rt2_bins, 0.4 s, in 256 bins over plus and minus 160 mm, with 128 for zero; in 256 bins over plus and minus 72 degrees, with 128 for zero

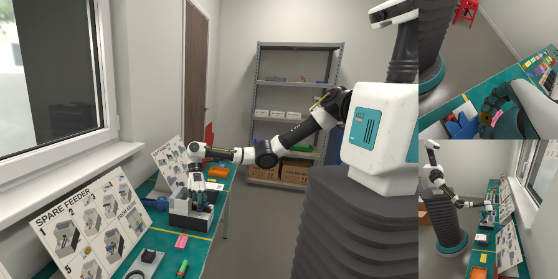R 470 -350 876, 1 -1 -100, -3 100 -1, 16, tips 15 33 123, 24 64 125, 5 63 125, -10 43 56, -22 42 51. Base. Camera 618 530 1424, -19 -94 -27, -98 19 4

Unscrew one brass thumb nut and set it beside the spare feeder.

0 128 128 130 128 128 130 252 128 128 128 128 128 128 128 128 128 128 128 128 128 128 128 128 128 128
